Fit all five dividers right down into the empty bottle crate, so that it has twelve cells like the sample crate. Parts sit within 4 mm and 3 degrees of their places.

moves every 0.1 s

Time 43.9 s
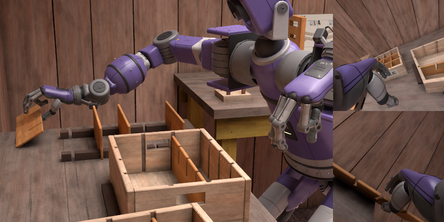C516 R393610625428567481435426483030t515522624i524567625m506567625r490540566e500566675 L555567449492600501582506558063t515493625i524415626m507414625r490460566e643560466

Ri500496500
Rt500501500i500496500m500495500
Ri500496500m500495500
Ri500496500m500495500
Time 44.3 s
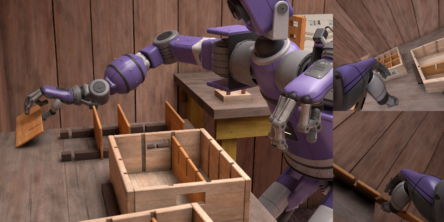C516 R393610625428567481435426483026t515521625i524562625m506561625r490540566e500566675 L555567449492600501582506558063t515493625i524415626m507414625r490460566e643560466

Ri500496500m500495500
Ri500496500m500495500
Ri500496500m500495500
Ri500496500m500495500
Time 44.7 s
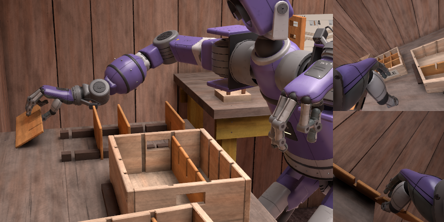C516 R393610625428567481435426483020t515521625i524557625m506555625r490540566e500566675 L555567449492600501582506558063t515493625i524415626m507414625r490460566e643560466

Ri500495500m500495500
Ri500495500
Rt500505500i500499500m500500499
Rt500510499i499499499m500499499r500500499
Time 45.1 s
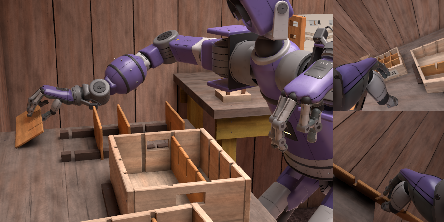C516 R393610625428567481435426483014t515522625i524552625m506551625r490540566e500566675 L555567449492600501582506558063t515493625i524415626m507414625r490460566e643560466

Rt501515497i499497498m500496498r500500497
Rt501518495i498494497m499493497
Rr500500497
Rt501514496i499494498m499492496r500500497
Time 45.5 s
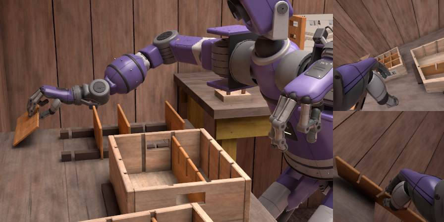C516 R393610625428567481435426483003t515532623i522550624m506549624r490540563e500566675 L555567449492600501582506558063t515493625i524415626m507414625r490460566e643560466

hold
Rm500492496r500500497
Rt501514496i499494498r500501497
hold
